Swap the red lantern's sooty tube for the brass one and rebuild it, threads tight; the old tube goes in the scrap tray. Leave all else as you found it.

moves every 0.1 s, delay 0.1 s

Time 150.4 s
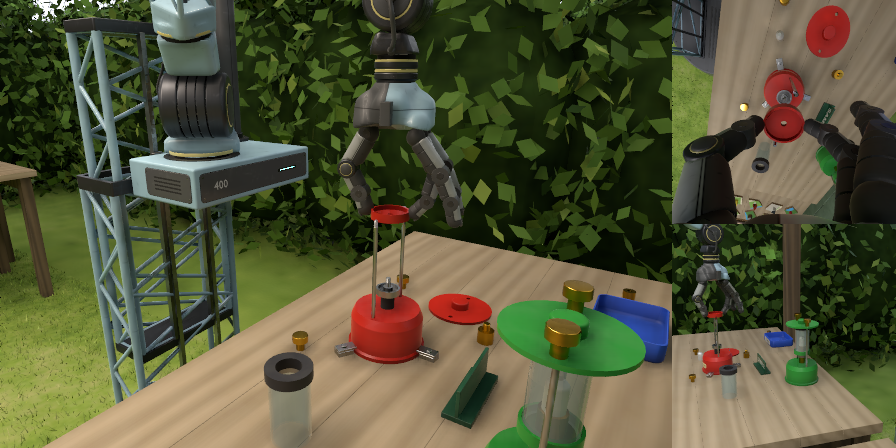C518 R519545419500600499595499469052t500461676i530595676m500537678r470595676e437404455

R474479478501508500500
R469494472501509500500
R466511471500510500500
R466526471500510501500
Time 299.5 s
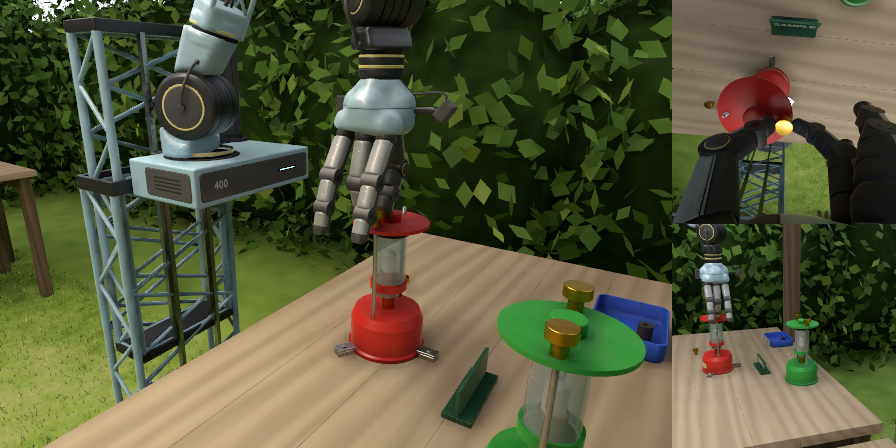C518 R513546410500600500439500421018t500478675i530599675m500520677r470594677e474403490

R499500501500546500500
R499500501500547501500e518507514
R500500501500547501500
R500500501500547500500t500525489m500462481
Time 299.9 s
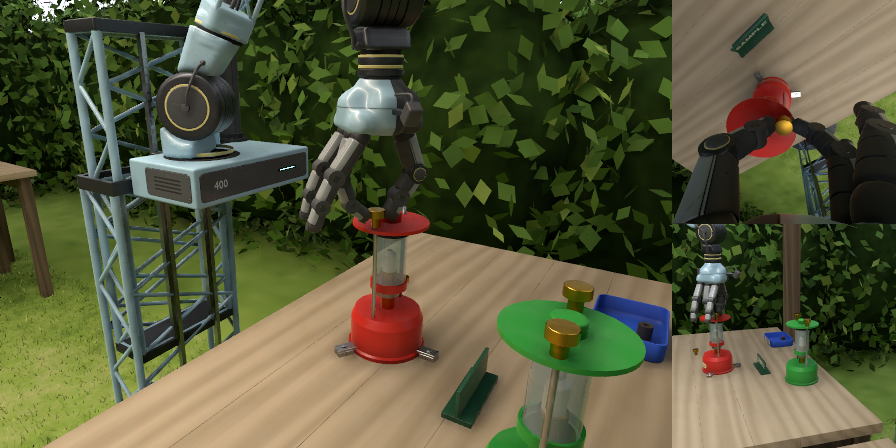C518 R513546410500600500402500479018t500478675i530599675m500519677r470594677e480406495

R499500501500548500500t500512496m500482493
R500500501500549500500t500499500m500499500
R500501501500536500500m500501500e520511514
R500501501500516500500t500499500
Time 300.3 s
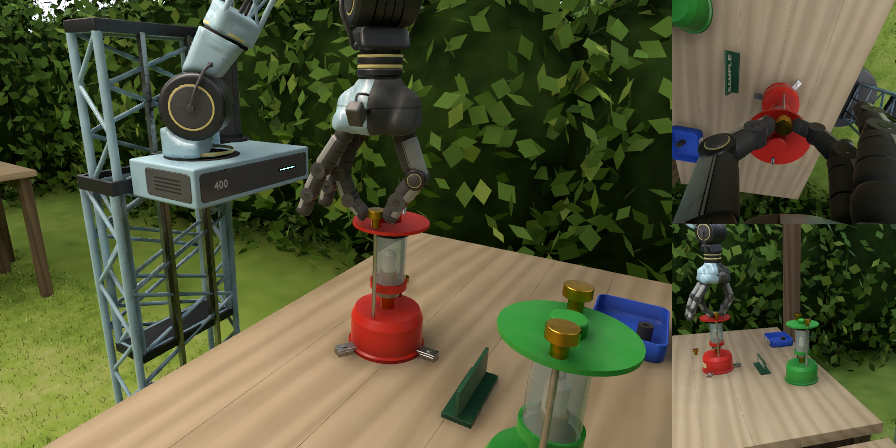C518 R513546411500600500414500550020t500477676i530599675m500521678r470594677e489410501

hold
Rt500499500m500501500
Rt500494500i500505497m500506500r500506497
Rt500493500i500514491m500507500r500517491
